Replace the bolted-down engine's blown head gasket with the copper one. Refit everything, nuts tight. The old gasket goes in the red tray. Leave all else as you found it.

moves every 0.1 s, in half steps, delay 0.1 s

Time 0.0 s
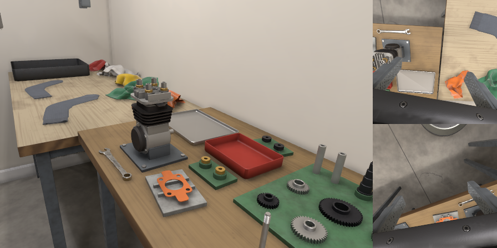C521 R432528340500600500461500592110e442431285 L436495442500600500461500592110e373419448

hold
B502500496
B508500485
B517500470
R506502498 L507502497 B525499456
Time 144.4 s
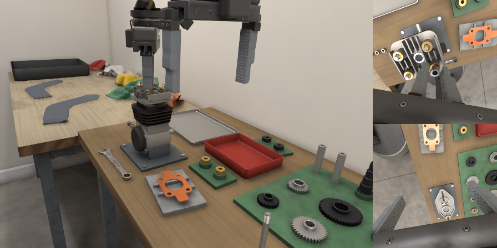C521 R512522341500600500584500554110e506430283 L483538401500600501491501400021e444432436

L500500500498614501500e500502504
L500500500500614500500e500502504
L498500501500588500500e503508507
L500500500500546500500
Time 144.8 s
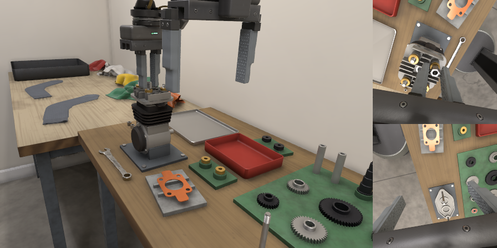C521 R512522341500600500584500554110e506430283 L483537401500600500420500440021e444432436

hold
hold
hold
L498500501500500500479
hold
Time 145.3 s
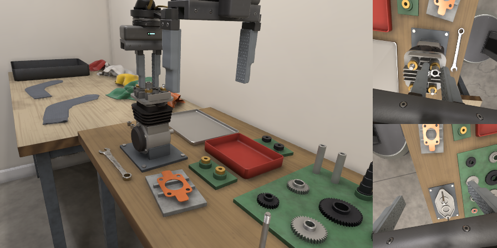C521 R512522341500600500584500554110e506430283 L483537401500600500410500457021e444433437

hold
hold
hold
hold
L500498500500476500500
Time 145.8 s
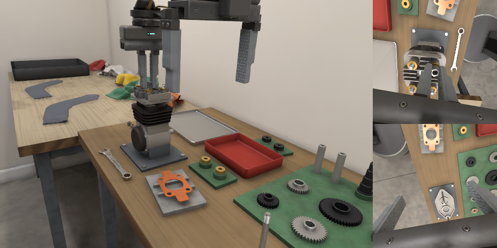C521 R512522341500600500584500554110e506430283 L483537401500600500410500457012e444433437

L500498500500432500500
L500498500499400498500
L500498500499390498500
L500498500500390500500
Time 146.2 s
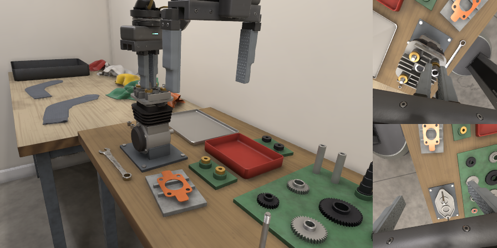C521 R512522341500600500584500554110e506430283 L483537401500600500443500418012e445435440

L500498500500388500500
L500496500500388500500e504518514
L500496500500388500500
L500496500500388500500
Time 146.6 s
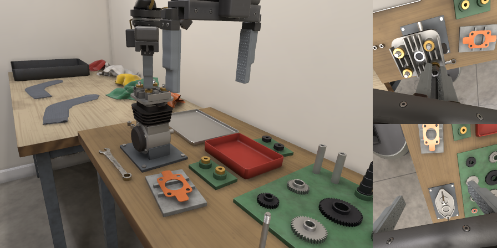C521 R512522341500600500584500554110e506430283 L483537401499600500521500402012e446441443

L500496500500390500500
L501496502500390500500
L501496502500388500500e504516509
L501494502502388499500e500498500
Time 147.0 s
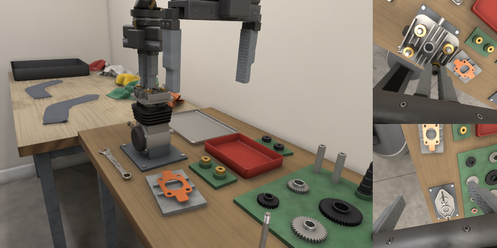C521 R512522341500600500584500554110e506430283 L483537401499600500585500448012e447446446

L501494502502388499500e499494498
L501494502500390500500e498496501
L499494503500390500500e497492499
L499494503502390499500
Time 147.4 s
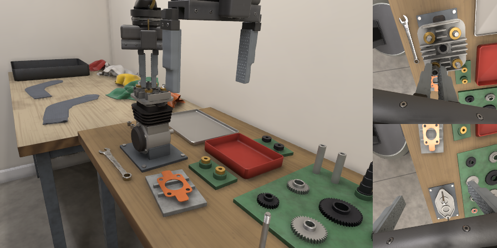C521 R512522341500600500584500554110e506430283 L483537401500600499596500527012e448447447

L498494501502388499500e498492496
L498494501500388500500
L498492501500390500500e501504502
L498492501500412500500
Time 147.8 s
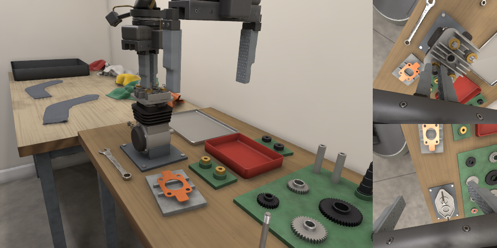C521 R512522341500600500584500554110e506430283 L483537401500600500547500589012e448447447

L498494501500456500500
hold
L500502500
hold
